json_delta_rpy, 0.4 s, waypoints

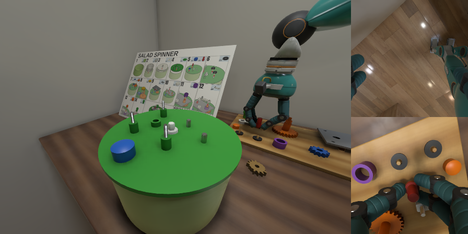R 447 -355 49, 1 1 -100, 94 35 1, 8, tips 0 -12 145, 12 14 147, -12 12 145. L 234 419 302, 1 0 -100, -1 -100 0, 112, tips 0 65 146, 12 -64 147, -12 -64 147. Base. Head -14 24. Camera 198 -23 215, 89 -22 -41, -24 -97 0

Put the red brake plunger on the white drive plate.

{"right": {"position": {"x": -48.8, "y": 115.4, "z": 101.8}, "rotation": {"roll": -0.3, "pitch": 0.6, "yaw": -4.0}, "grip": 0.00, "thumb": {"thumb_x": 0.0, "thumb_y": 6.1, "thumb_z": -2.4}, "index": {"index_x": 0.0, "index_y": -6.3, "index_z": -1.9}, "middle": {"middle_x": 0.0, "middle_y": -2.7, "middle_z": -0.9}}, "left": {"position": {"x": -0.4, "y": 0.2, "z": -0.3}, "thumb": {"thumb_x": 0.0, "thumb_y": 0.9, "thumb_z": 0.2}, "index": {"index_x": 0.0, "index_y": -0.4, "index_z": 0.2}, "middle": {"middle_x": 0.0, "middle_y": -0.4, "middle_z": 0.1}}, "base": {"forward": -0.1, "left": 0.1, "turn_left": 0.0}}
